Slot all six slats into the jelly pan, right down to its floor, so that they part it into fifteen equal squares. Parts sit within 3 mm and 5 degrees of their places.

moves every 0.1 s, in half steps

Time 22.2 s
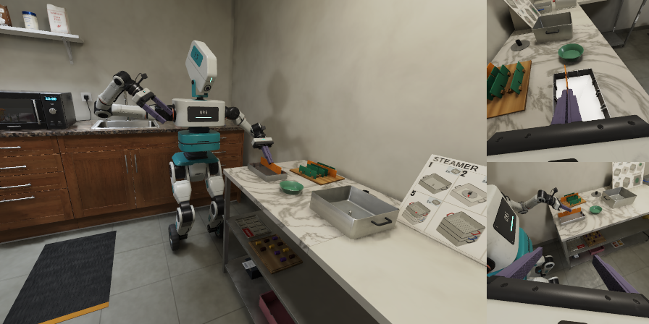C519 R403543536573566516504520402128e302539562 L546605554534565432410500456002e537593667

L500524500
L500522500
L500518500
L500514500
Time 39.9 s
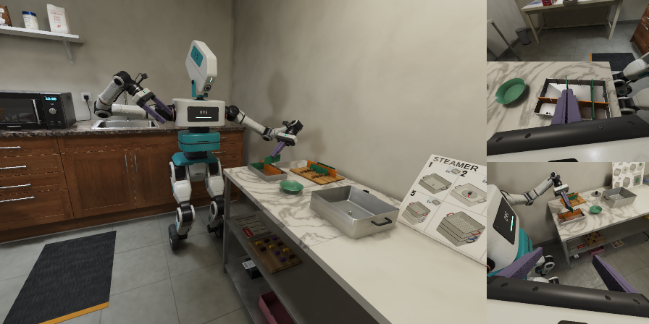C519 R403543536573566516503520402128e302539562 L544596557439564453439501579001e549579649

L450504506502530500500
L460502505502524500500
L472500504500518500500
L486500503
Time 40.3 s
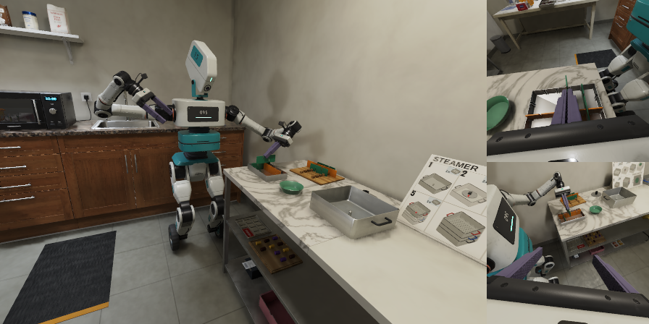C519 R403543536573566516503520402128e302539562 L535596558432565465455500589001e549580644

hold
hold
hold
L500510498
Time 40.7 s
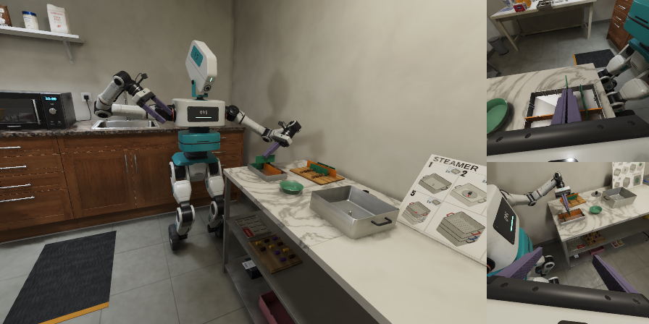C519 R403543536573566516504520402128e302539562 L535596558432564466455500590001e549580644

L500520498
L500524498
L500524500
L500524500
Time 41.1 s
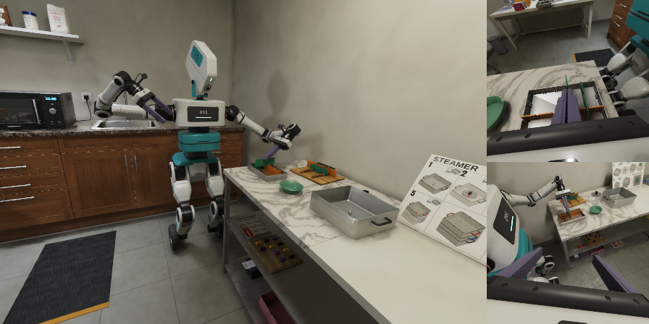C519 R403543536573566516504520402128e302539562 L534601558432564466455500590001e548581644

L500524500
L500524500
L500526500
L500526500
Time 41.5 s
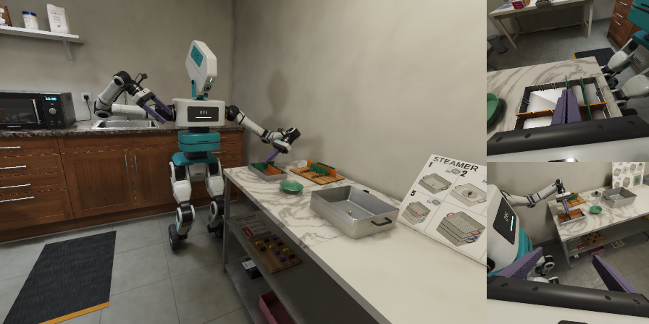C519 R403543536573566516504520402128e302539562 L534607558432564466455500590001e547583645

L500524500
L500520500
L500516500
L500510500
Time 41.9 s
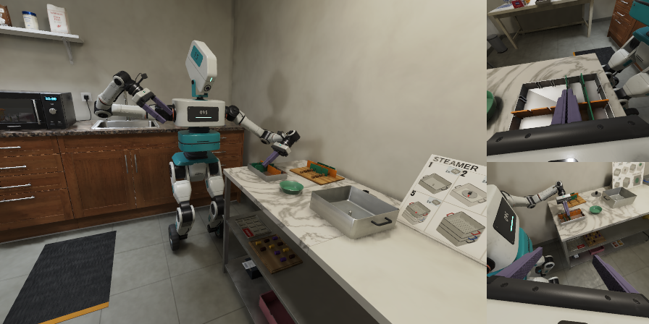C519 R403543536573566516504520402128e302539562 L534611558432565466455500589001e546584646

hold
hold
L500504500500502502514
hold
hold
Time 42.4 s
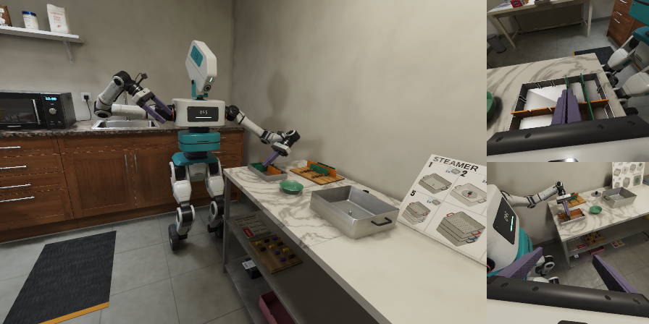C519 R403543536573566516504520402128e302539562 L534611558432565466456500590007e546584645

hold
L500500500500500500500
hold
hold
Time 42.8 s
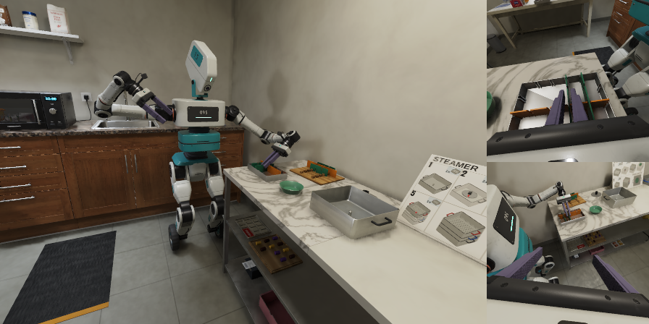C519 R403543536573566516504520402128e302539562 L534611558431565467456500590015e546584645

L500480500
L502460500500498500500
L514452497500488500500
L528456496500476500500
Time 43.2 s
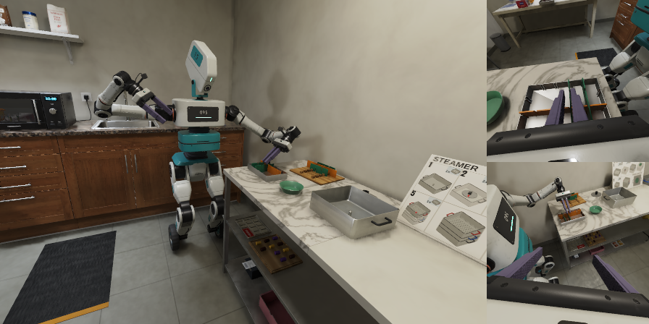C519 R403543536573566516504520402128e302539562 L537603557434565462450500587015e547582646

L546470496500468500500
L558482497498466500500
L564492496498464500500
L566496496500464500500
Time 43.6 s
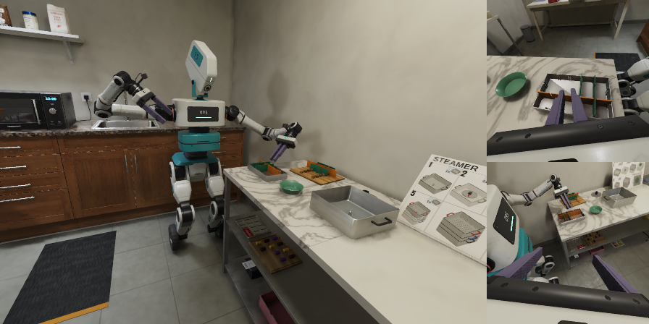C519 R403543536573566516504520402128e302539562 L549600557446565446429500571015e549579654

L566498496500464500500
L568498496500462500500
L568500498500462500500
L568500498498464500500
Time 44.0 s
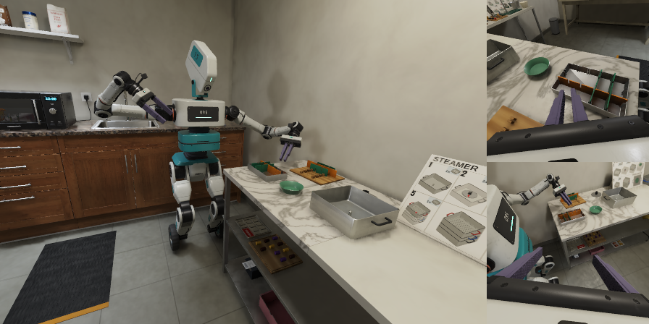C519 R403543536573566516504520402128e302539562 L562599556461564435414500552015e549578660

L568500498498464498500
L568500498500464498500
L566500500500464500500
L568500500500462500500
